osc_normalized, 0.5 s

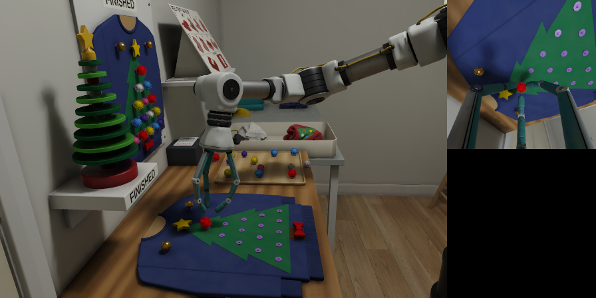R 637 23 887, 13 22 -97, -50 85 13, 27, tips 0 -20 198, 16 9 199, -19 10 199. Base. Camera 465 717 1281, 17 -93 -32, -98 -16 -6

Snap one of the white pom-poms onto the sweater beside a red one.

[-0.357, -0.655, 0.034, 0.000, 0.000, 0.000, 0.59, 0.000, -0.014, 0.006, 0.008, 0.002, 0.001, -0.002, 0.002, 0.007, 0.000, -0.002, 0.000]
